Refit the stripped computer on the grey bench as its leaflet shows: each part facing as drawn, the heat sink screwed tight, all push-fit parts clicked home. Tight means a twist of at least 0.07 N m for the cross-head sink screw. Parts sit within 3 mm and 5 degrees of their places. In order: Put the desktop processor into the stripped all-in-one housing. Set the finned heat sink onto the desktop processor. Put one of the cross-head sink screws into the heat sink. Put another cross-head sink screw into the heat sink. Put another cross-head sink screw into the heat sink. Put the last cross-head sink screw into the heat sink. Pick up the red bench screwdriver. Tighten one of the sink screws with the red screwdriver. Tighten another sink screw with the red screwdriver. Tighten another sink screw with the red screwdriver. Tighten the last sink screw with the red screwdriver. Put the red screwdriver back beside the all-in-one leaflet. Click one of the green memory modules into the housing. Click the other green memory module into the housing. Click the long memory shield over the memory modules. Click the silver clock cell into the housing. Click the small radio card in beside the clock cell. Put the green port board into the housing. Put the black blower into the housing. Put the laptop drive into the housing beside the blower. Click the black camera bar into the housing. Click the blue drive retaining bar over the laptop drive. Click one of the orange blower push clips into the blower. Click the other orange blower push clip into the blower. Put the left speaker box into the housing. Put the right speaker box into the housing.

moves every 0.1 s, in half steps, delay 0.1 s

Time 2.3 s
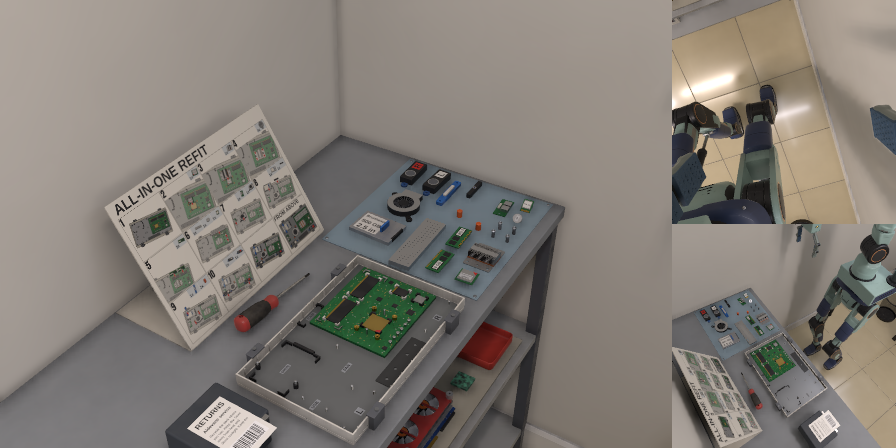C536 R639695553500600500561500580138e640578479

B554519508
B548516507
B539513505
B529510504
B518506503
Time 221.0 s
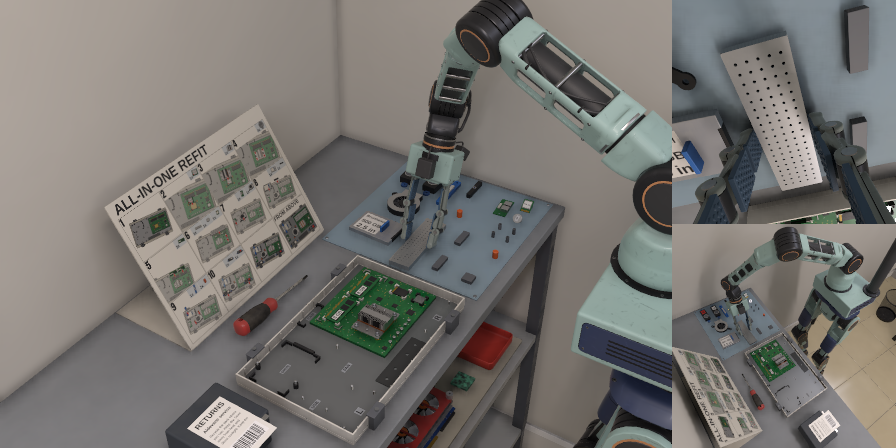C536 R531759591481594471584500446045e552631551

hold
R499496498
R499468498
R496440495
R479436473
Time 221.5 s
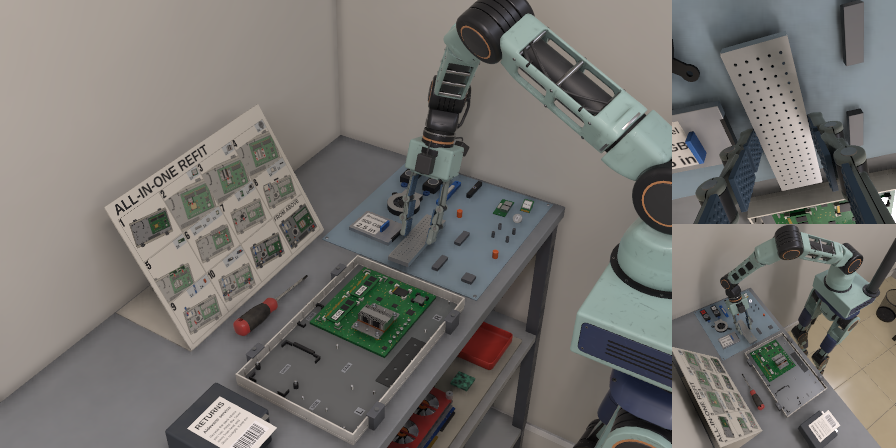C536 R530753591481594471584501445045e553626549

R459448446499502498500e486458445
R443474428e477470440
R437492420e478480444
R435500419e477486447
R434500417498502501500
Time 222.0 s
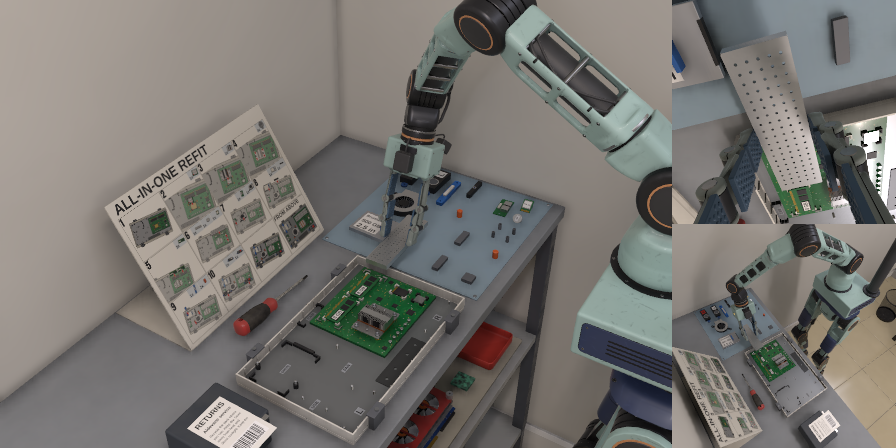C536 R515746572481594471583500445045e548618533

R434500417
R435500419
R438506422
R447514430500502500500
R466528455
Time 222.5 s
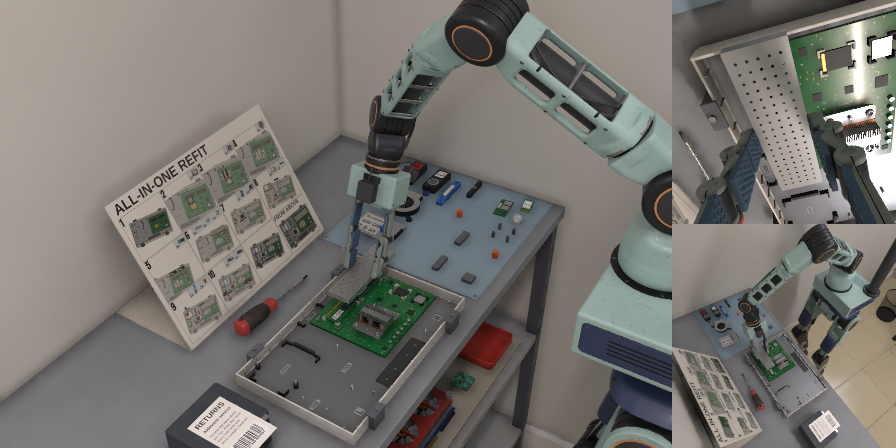C536 R499747550481594471582499443045e543617521

R484536479
R495526496
R500510500
hold
hold
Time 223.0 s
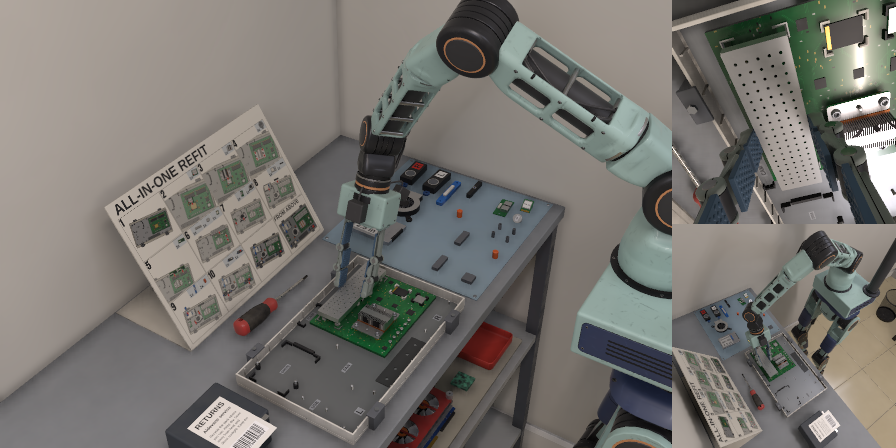C536 R497753547481594471582500443045e541620521

R500508500
R500516500
R501518502e490514500
R501516502
hold
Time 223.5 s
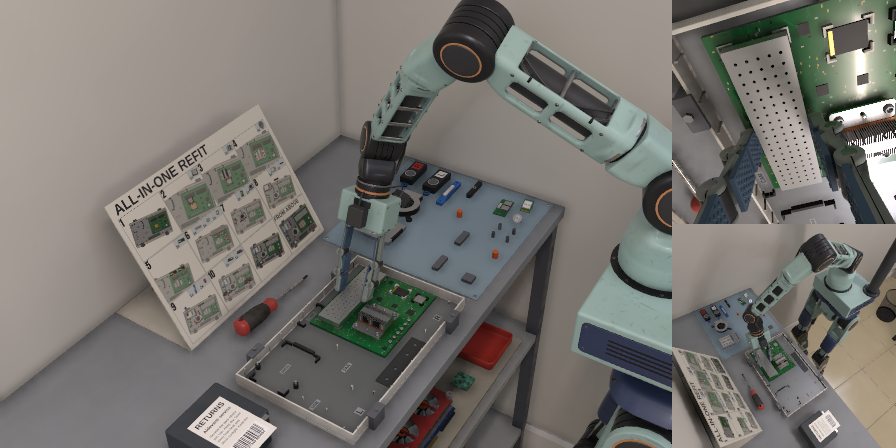C536 R496756548481594471582500443045e539622521

hold
hold
R500508500
R500514500
R500520500
R502524499
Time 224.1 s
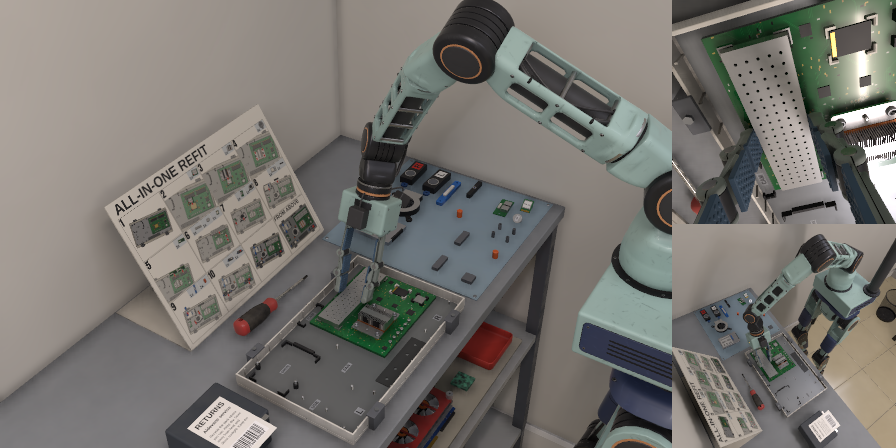C536 R496756548480594471582500443045e539623522

R502524499
hold
R502514499
R502504499
R500498500
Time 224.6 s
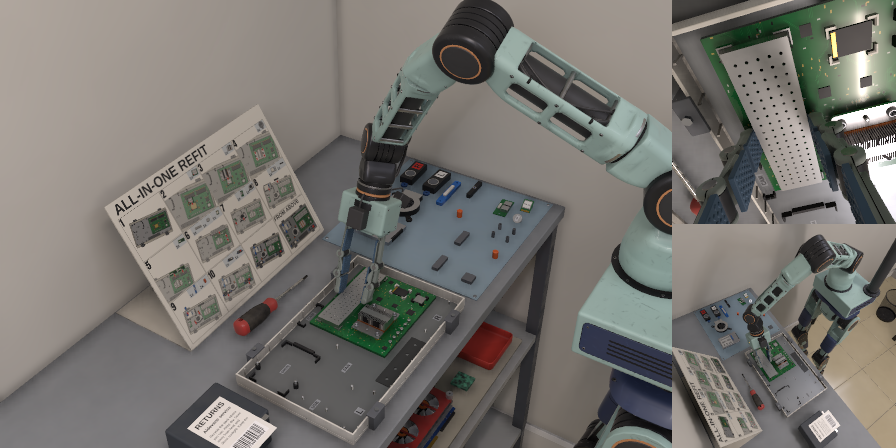C536 R496756548480594471582500443045e539622522

R500494500
hold
hold
R500492500500500500510
hold
hold
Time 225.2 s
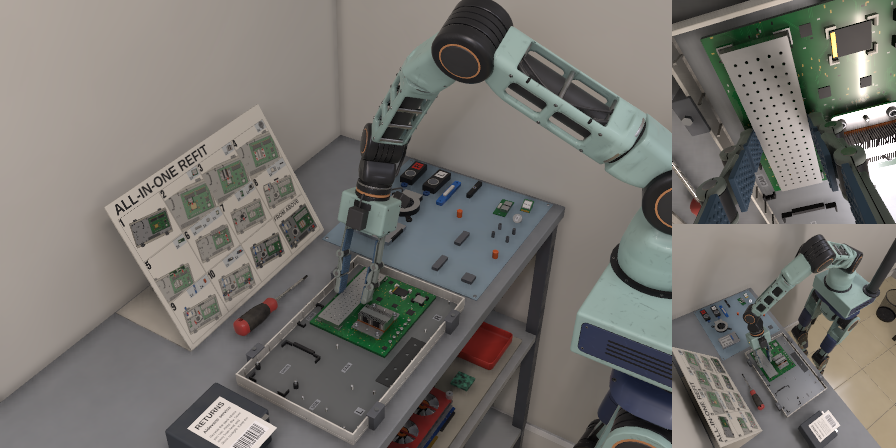C536 R496756547480594471582500443047e540622521

hold
R500496500
R502480499
R502468499
R500466500
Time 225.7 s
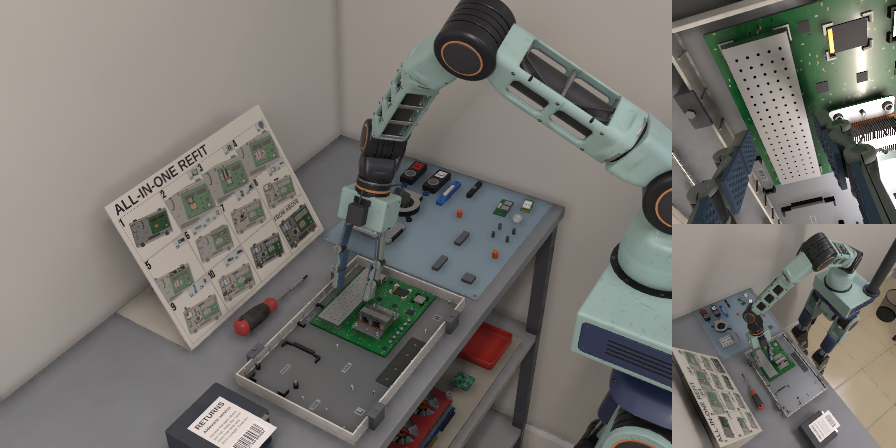C536 R497752547480594471582500443055e541619520

R500476500
R501488502499500498500
hold
hold
hold
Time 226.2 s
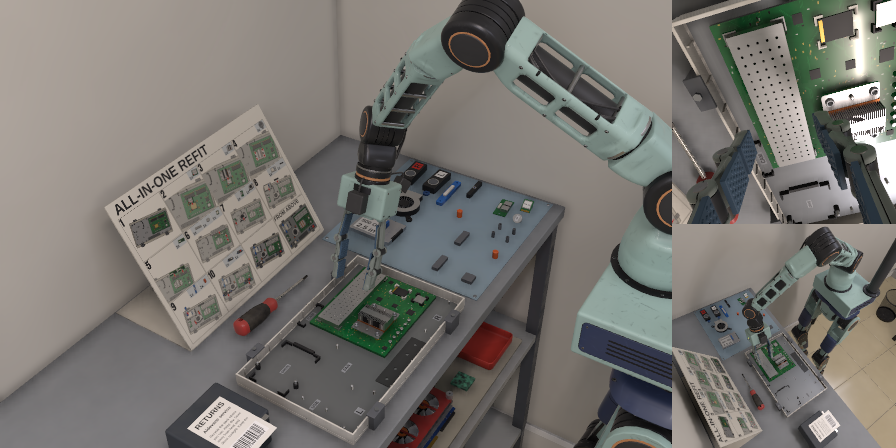C536 R497748548481594471582499443055e542617519

R525494516497486502478
R551486534494470505500
R572488551489460506500
R582496558488456504500
R590502562487454503500e517530568
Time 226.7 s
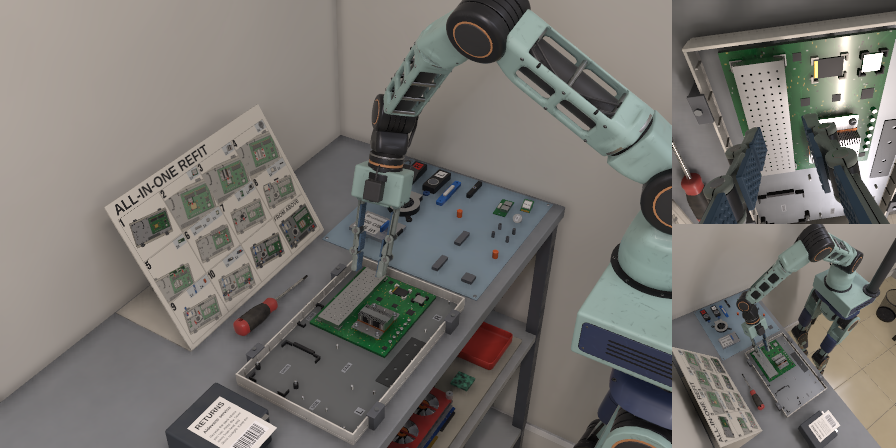C536 R509746556485591462593500464033e546618532

R592502561487454503500e514536565
R590500562488454501500
R591500564487454500500
R589500560486454498500
R590502562488452497500
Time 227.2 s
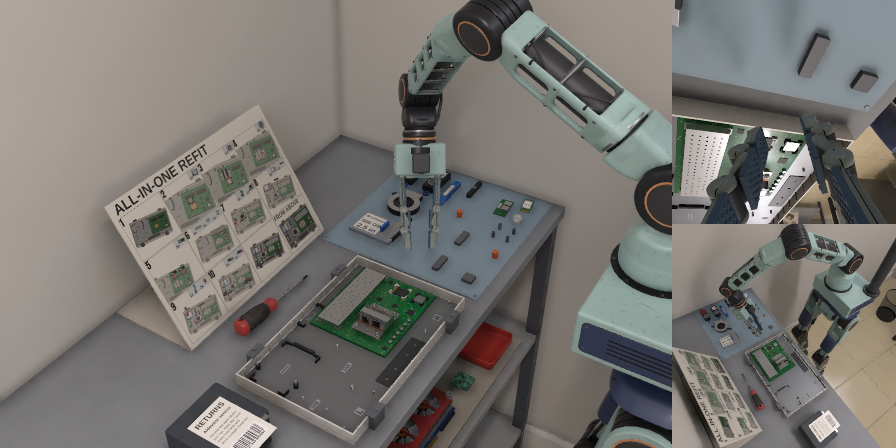C536 R533746573503586449600500507033e552629549

R589502560488454497500
R590500562488454494500
R590500562490454493500
R590500562490452493500e509544528
R590500562490454493500e507542522
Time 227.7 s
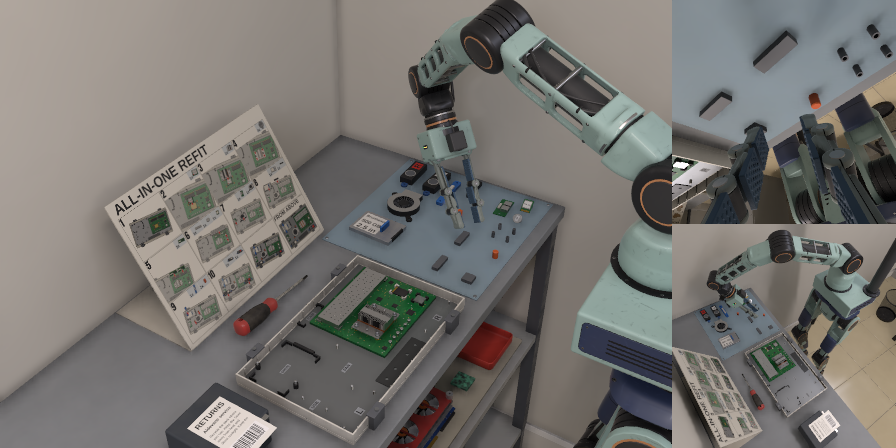C536 R558746590530579446587500549033e556641560

R589500560491454492500
R586504560493454490500
R578510556493458490500
R552526538495472494500
R525536519499484496500
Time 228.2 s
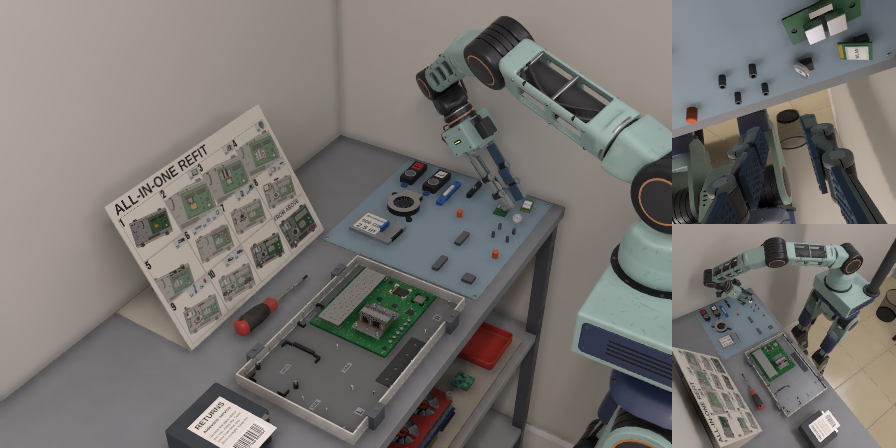C536 R581747606555571457561501579033e559651565

R508526507
hold
hold
hold
R488480484507522510493
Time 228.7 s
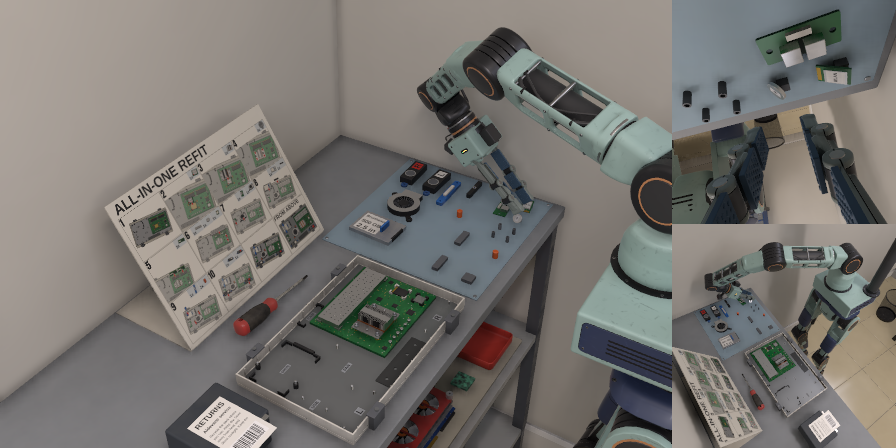C536 R583751608558570460557500582033e558653566

R476464465516546518500
R466470448520558520500
R454490437522560519500e509414468
R448500432525562516500
R448500429528562514500
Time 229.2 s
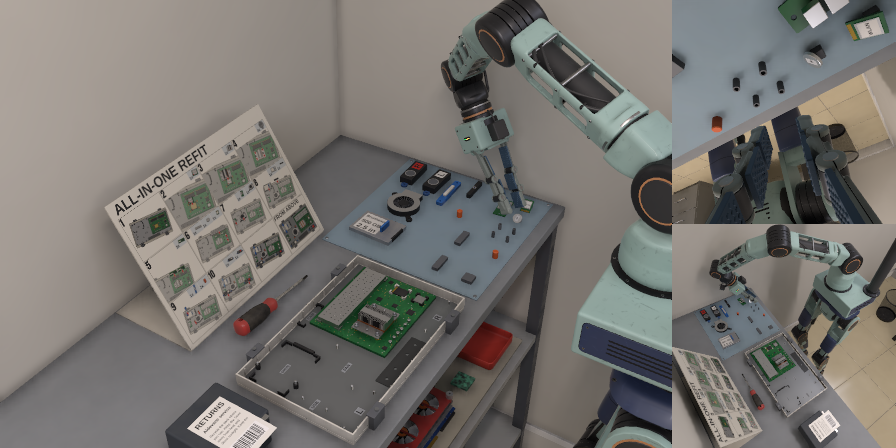C536 R574747596527585454587500549026e561630559

R455498434530562510500
R464498449530562507500
R498498497531562504500
R535500546530560500500
R553500573529562495500
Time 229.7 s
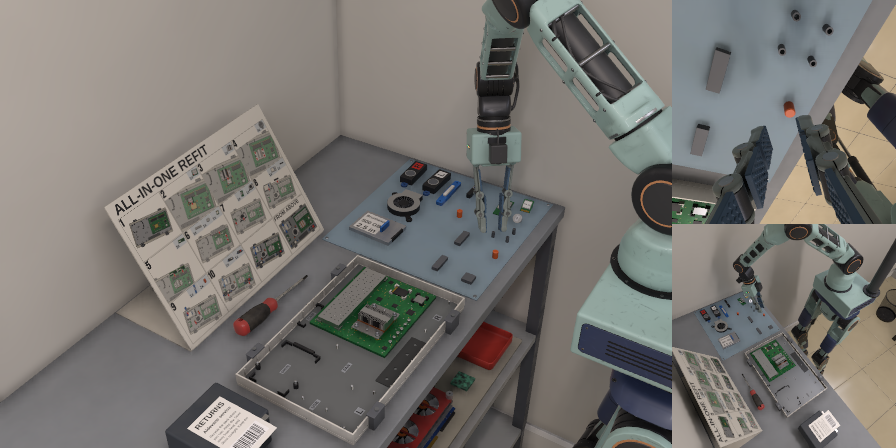C536 R567746586498597475600500492026e565612547

R551500574528562491500
R549504571529560488500e488506497
R547512565527556487500e476518498
R533526543517540489500
R517536522510522493500
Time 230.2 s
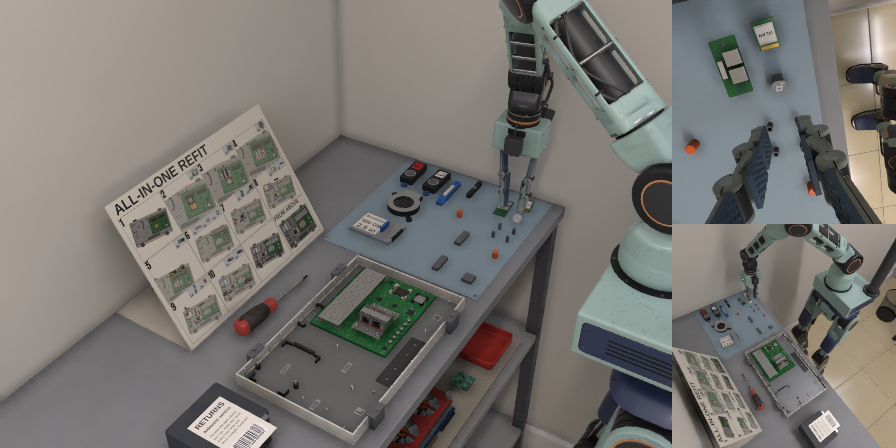C536 R581749605500600501580500440026e563615548

R504526509505508496500
hold
R502500499
hold
R500504500503498498500
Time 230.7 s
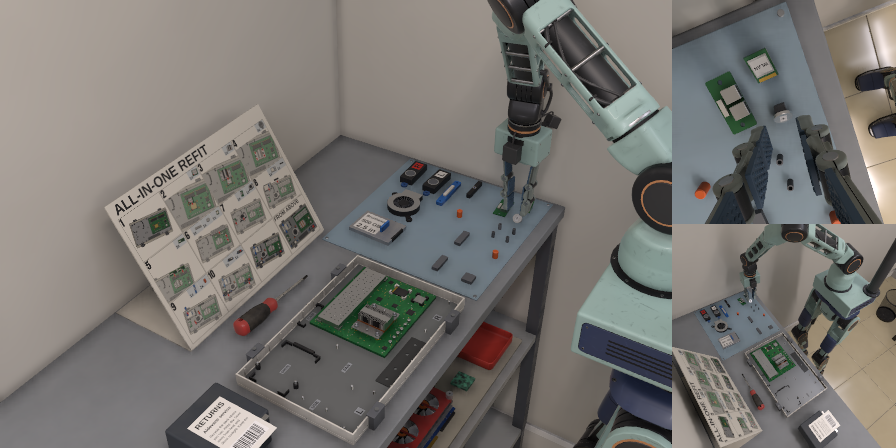C536 R582753606503600503576500435026e562617550

R499518496513486490500
R497534490521474484500
R498536491516480488500
R501532494
R502520499
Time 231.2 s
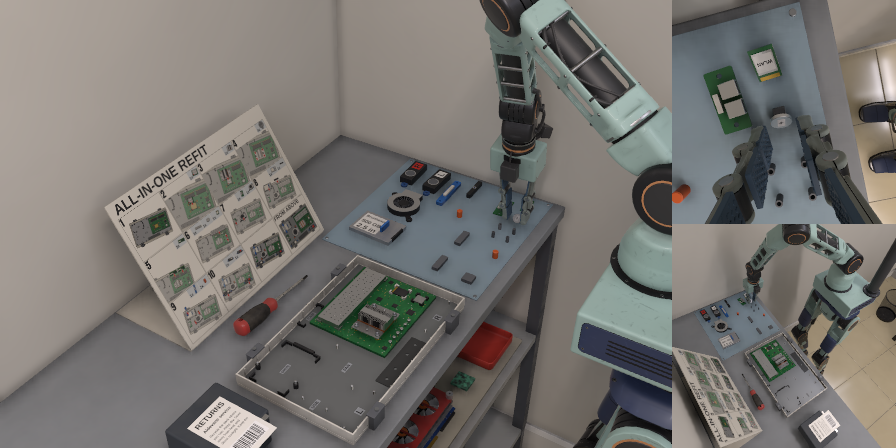C536 R582759605510598516584500446026e560618549

hold
hold
R498502501500500500490
R498502501500500500490
R498502501500500500490
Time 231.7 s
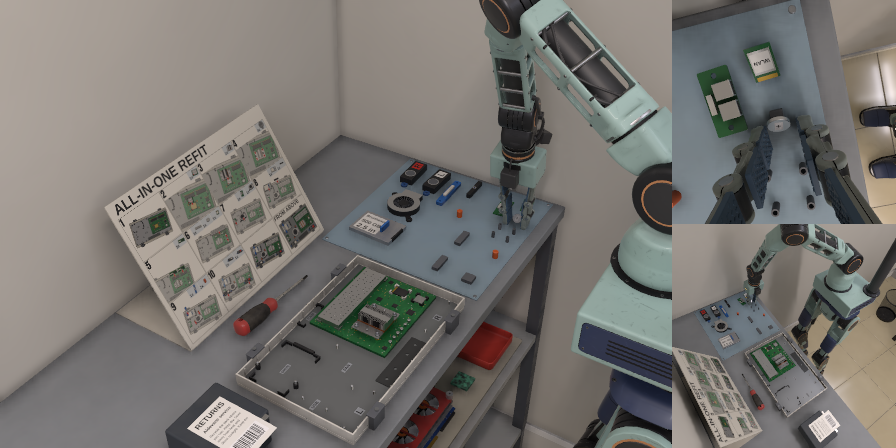C536 R582761605510598516584500446023e560619549

R502500499500500500489
hold
R500500500
R498482501
R497452500498500501500
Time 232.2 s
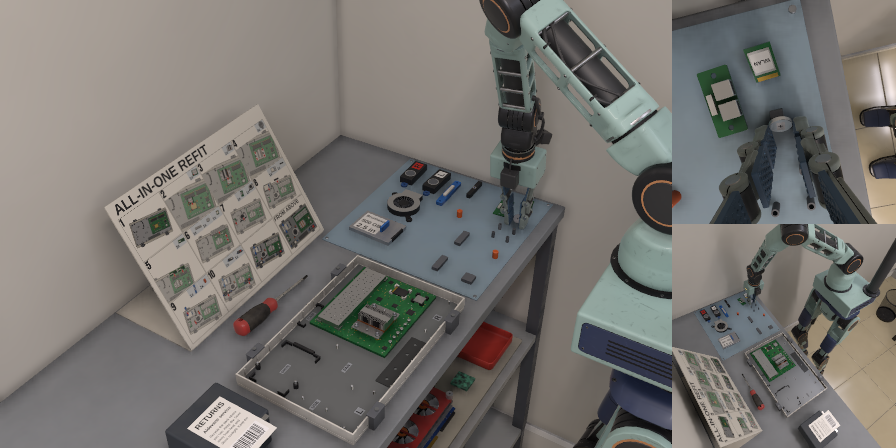C536 R582761605510598515584500446019e560618548

R485434484491500504500
R465440461480502513500
R447460440471502517500
R434482427469502519500
R427498420469502519500e500498497
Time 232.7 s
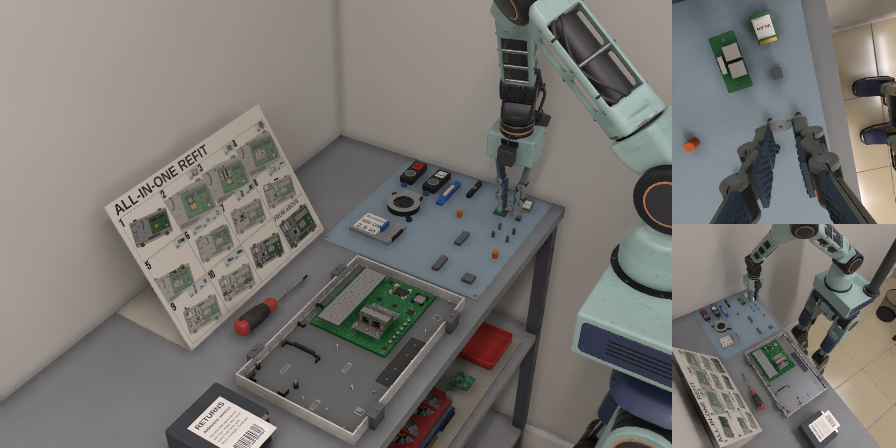C536 R573747595500600500584500445019e562609541

R425502419467502520500e500502503
R425502419469500521500e504504509
R425500419469502521500
R425500419469502521500
R425500419469502521500
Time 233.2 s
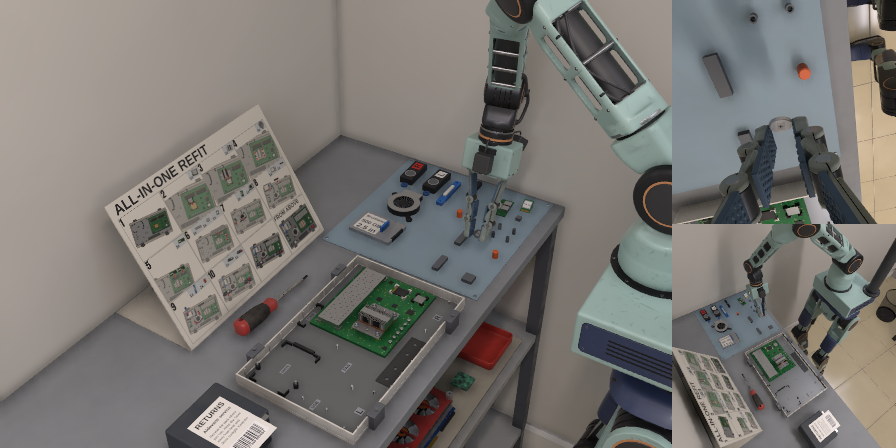C536 R553747573482594472583499444019e562610542

R428500419469502521500
R428500419469502521500
R427504420470502520500e489530521
R430508425471502522500e485536524
R446520443478502517500
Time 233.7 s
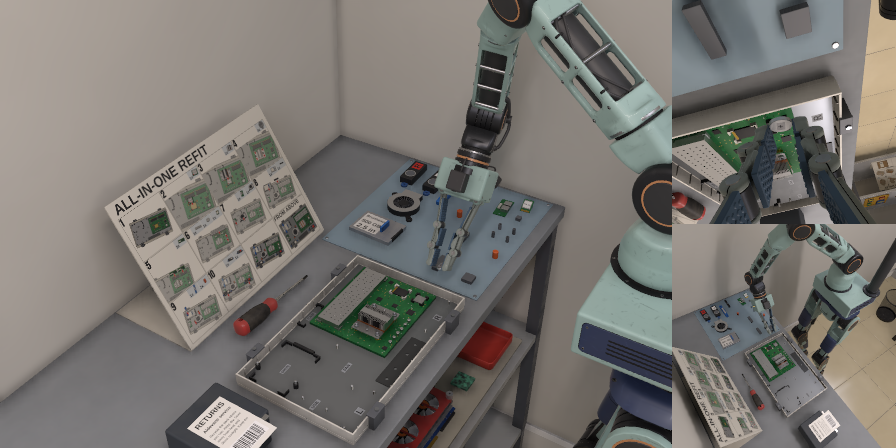C536 R533747551466578448582499443019e560616547

R470536467486502511500
R490536487
R498518497
R500504500500500500500
hold
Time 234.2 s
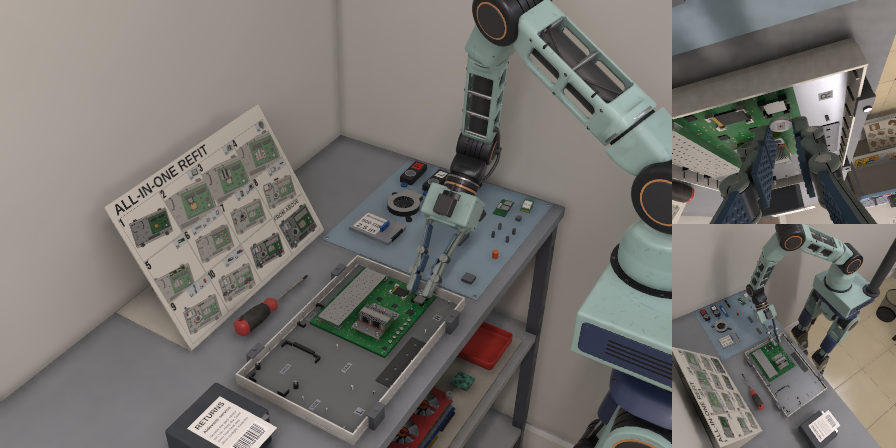C536 R528753545460571442582499443019e558623552

hold
R498502501
R496504501
R497510500498498501500
R500516500
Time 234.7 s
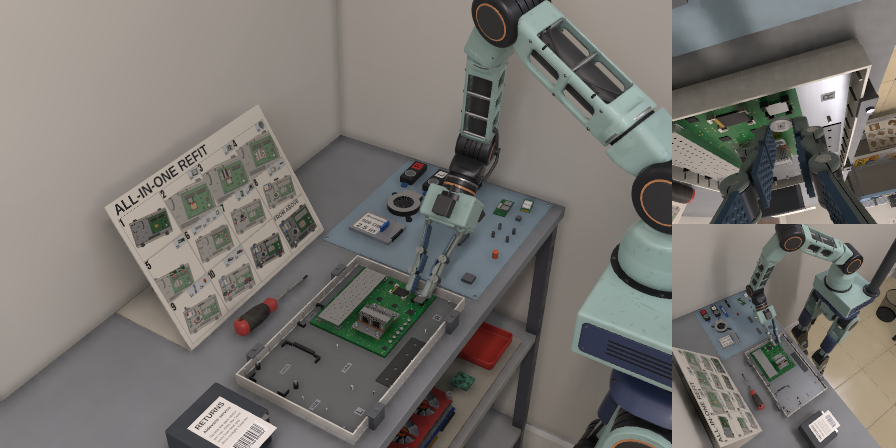C536 R527754545460570441582499443019e558625552

R501518502
R500514500
R500508500
hold
hold
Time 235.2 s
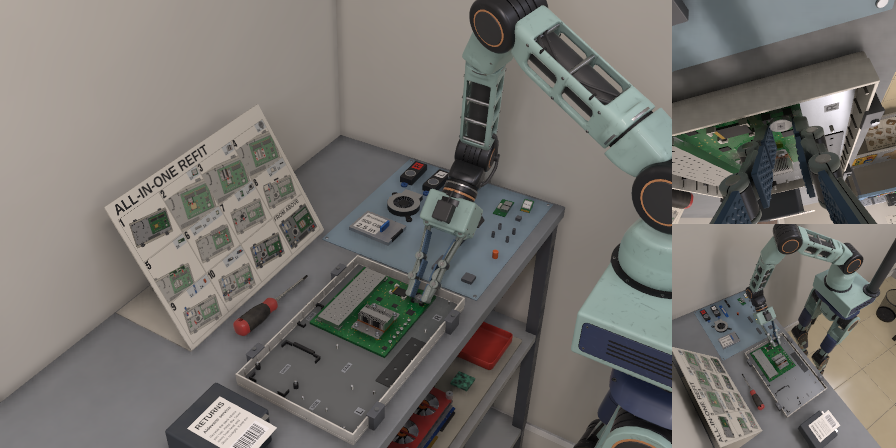C536 R527757545460570440583499444019e557627554

R500504500502500499510
hold
hold
hold
hold
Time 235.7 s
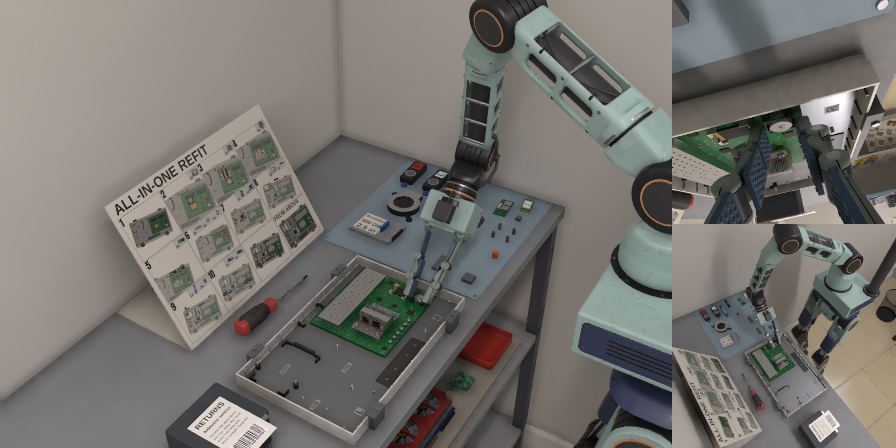C536 R527757545460570441583500444028e557627554

R500494500
R502486499
R500486497
R500494500
hold
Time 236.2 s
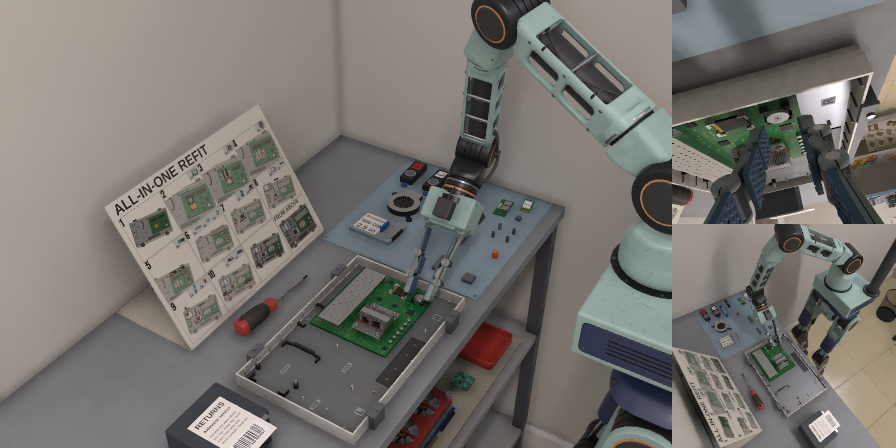C536 R527755545460570441583500444029e558625553

hold
R500500500500500500471
hold
hold
hold
hold
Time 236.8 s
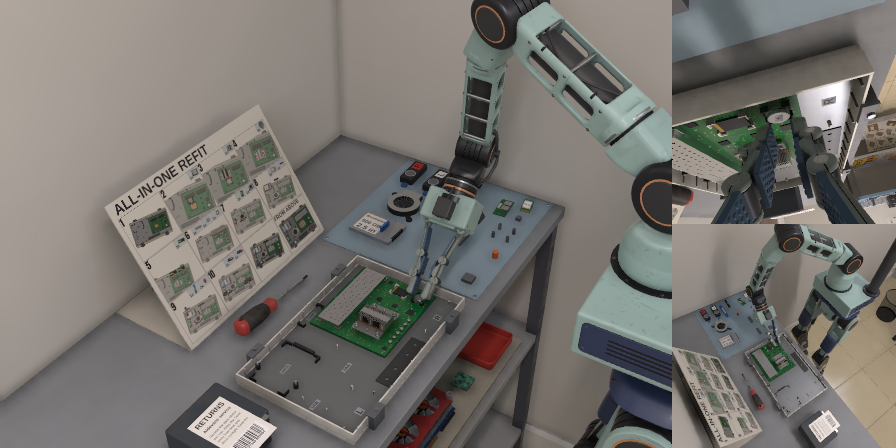C536 R527755545460570441583499444003e558625553

hold
hold
R500504500
R500508500
R500508500
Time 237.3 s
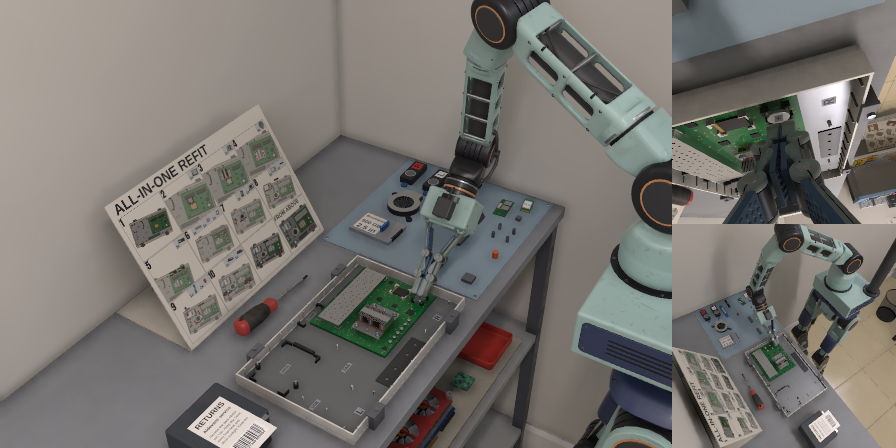C536 R527755545460570441583499444000e558626553

R500506500
hold
R500504500
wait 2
R500508500
R500512500
R500516500
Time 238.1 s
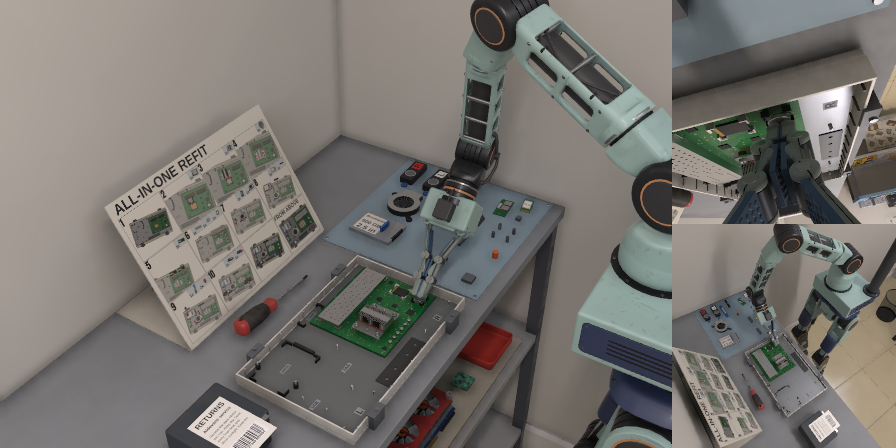C536 R527756545460570441583500444000e558626554

R500518500
hold
hold
R500512500
R500506500
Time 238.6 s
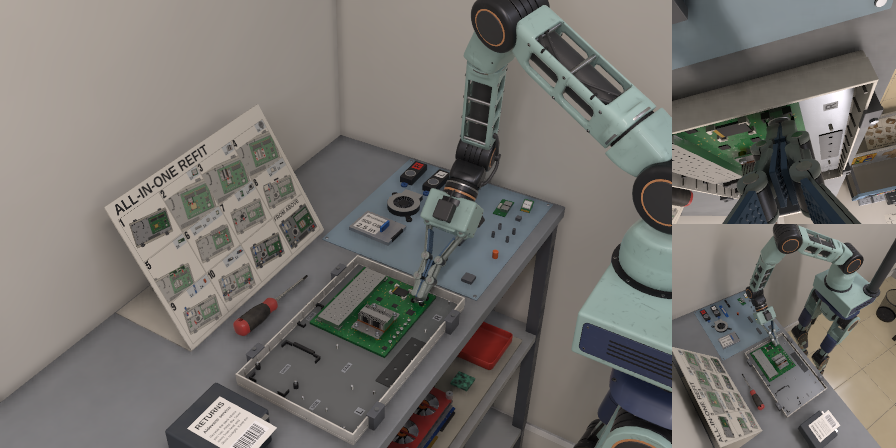C536 R527756545460569440583500444000e558627554

R500504500
R500502500
hold
hold
R502472503502498499522
R509444508502490499500
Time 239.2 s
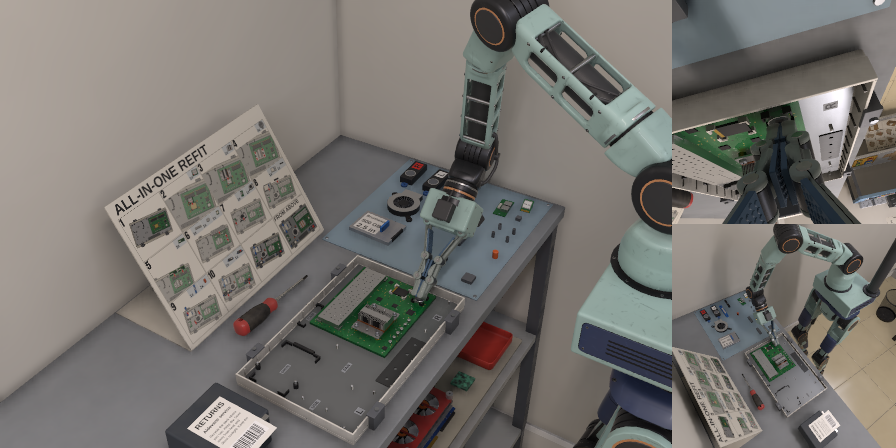C536 R527756545460570441583499444000e558624553

R521444521503466498500
R536468538505442496500
R545486549508430497500e475526497
R550496552506428498500e473536501
R552500551506430498500e476536501
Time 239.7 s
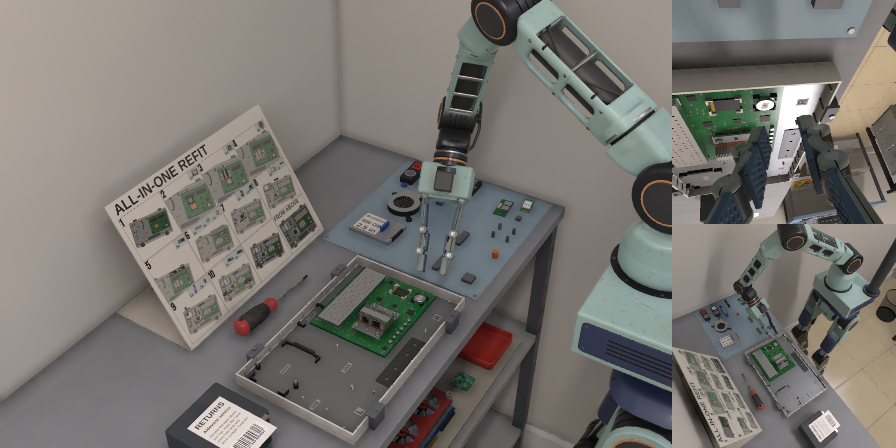C536 R536745554489574434599500484028e555625550

R551502554507428500500
R550502552508428501500
R550502555508428501500
R550502555507428502500
R551502557507428502500
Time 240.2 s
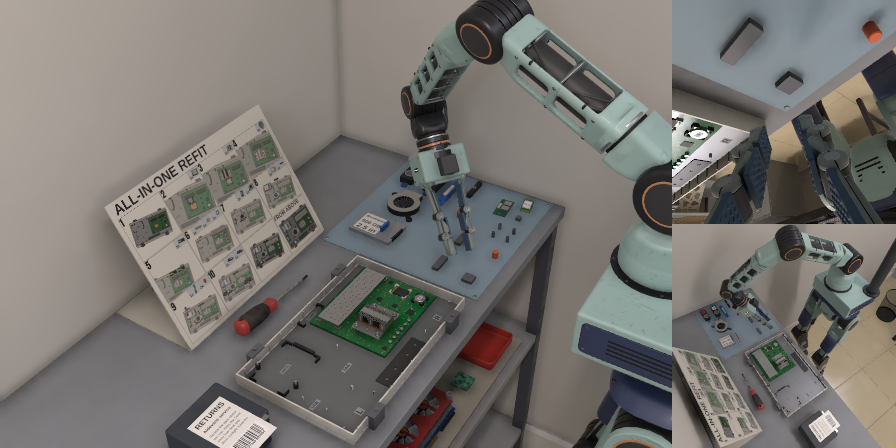C536 R549746569529579445588500547028e551629548

R551500557505430504500
R548500556506430505500
R548500556505428506500
R547500555504428505500
R545500556504430505500
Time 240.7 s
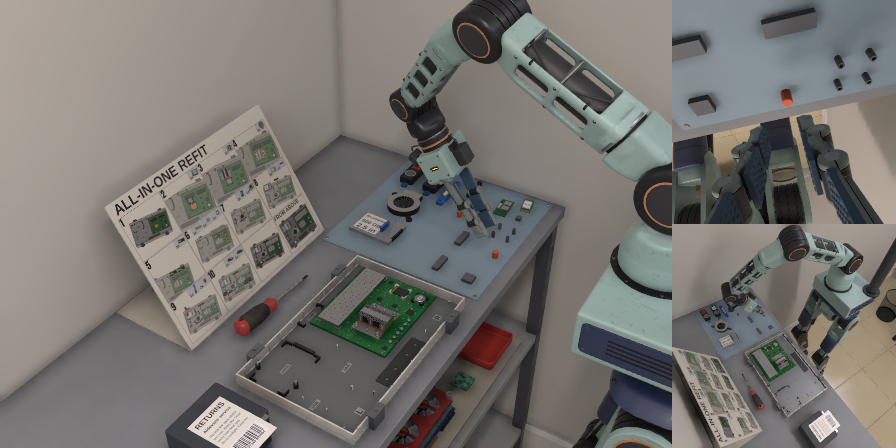C536 R563746584551583477541501591028e550624544

R546500558503428508500e507464477
R548500556500428507500
R547500555500430507500
R545500556500430507500
R547500555498428507500
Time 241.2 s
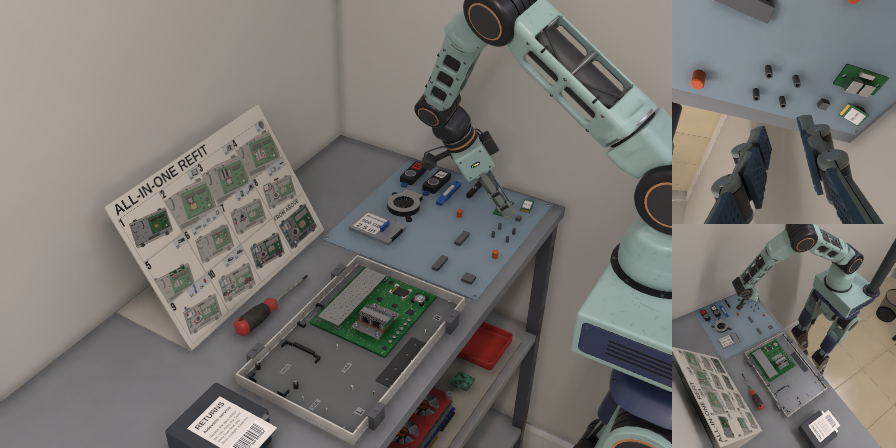C536 R575746599549587512476500597028e556615540

R547500555498428507500
R544500554496430505500
R546504553496432505500
R543510550496434505500
R531522534497452502500
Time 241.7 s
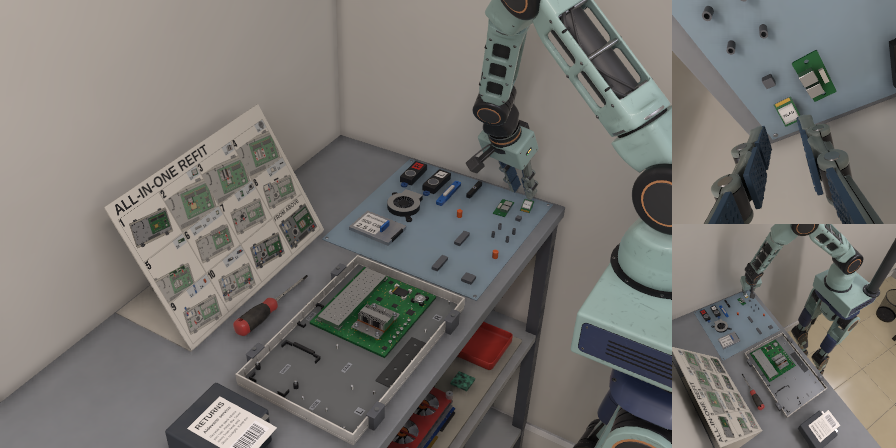C536 R588747614527590535421500562028e568609547

R517532519498474501500
R504524509498490501500
R501508502
hold
hold
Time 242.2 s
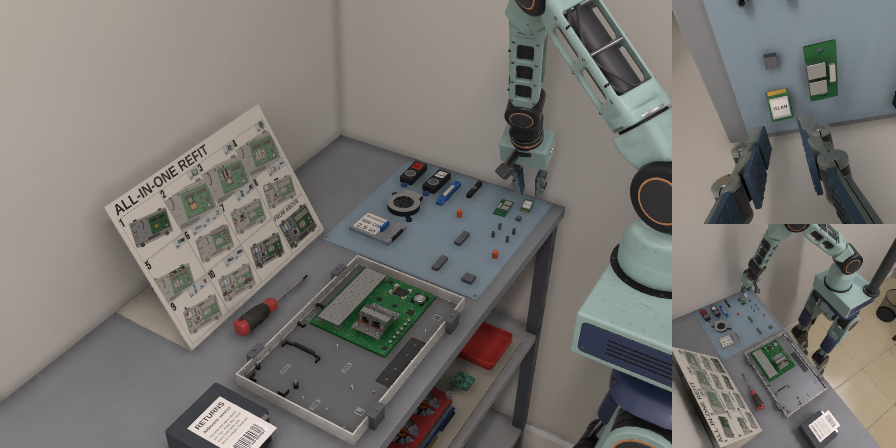C536 R591752618519591537411500546028e569612551

R500494500495530504500
R503488500489560508500
R503484500487570513500
R498484497487570515500e552498526
R494484492488570517500
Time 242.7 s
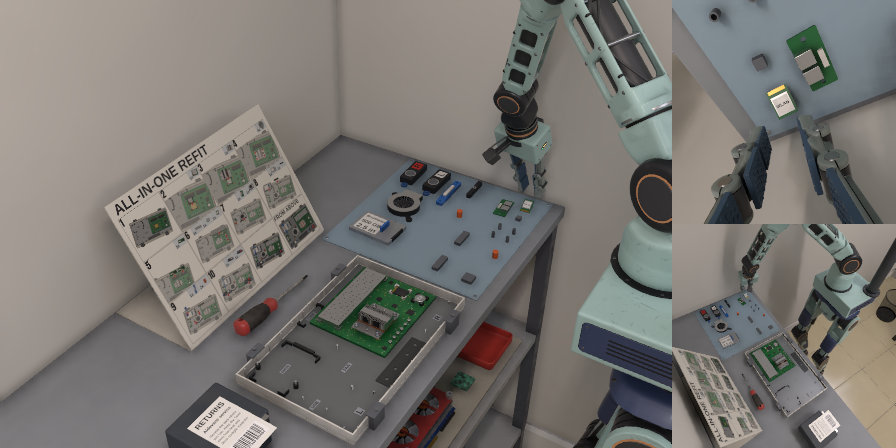C536 R591749618526594521438499578028e583610557

R493488490491570517500
R492492489493572518500
R490496487496570518500
R487498487499568518500
R489500488502570519500
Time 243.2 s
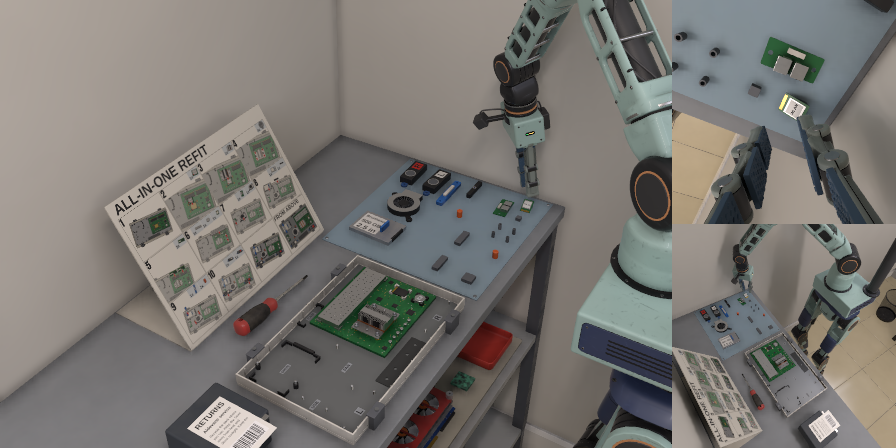C536 R589746615516599500500500600028e589610560

R492506489505570519500
R494512492505566516500
R495522494504550512500
R496528495505530506500
R499520498502514503500
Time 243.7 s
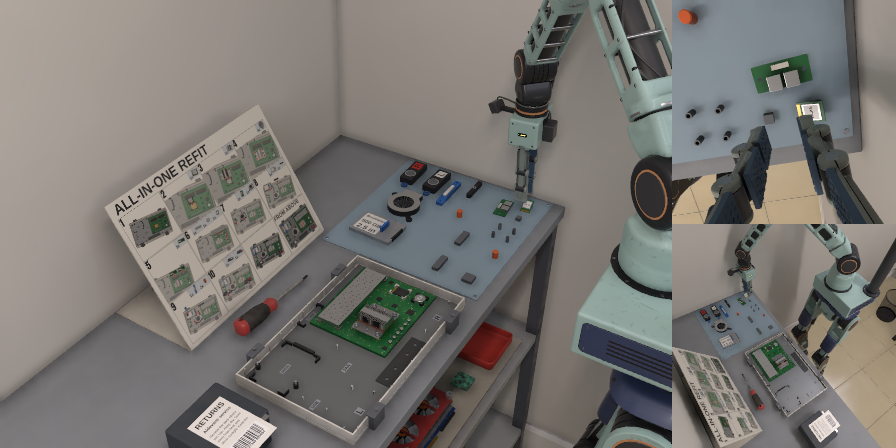C536 R586750613501600499554500584028e593610561

hold
hold
hold
R500494500493476488500
R502490499486452475500
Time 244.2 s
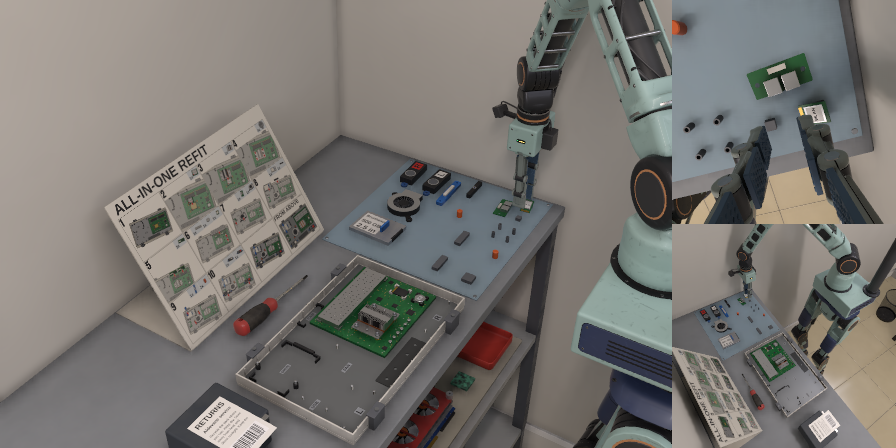C536 R587751612501600499555500583028e591611562

R500488500486442468500
R503488500489440466500
R502486503492440466500
R502488503496442465500
R505490506502442466500
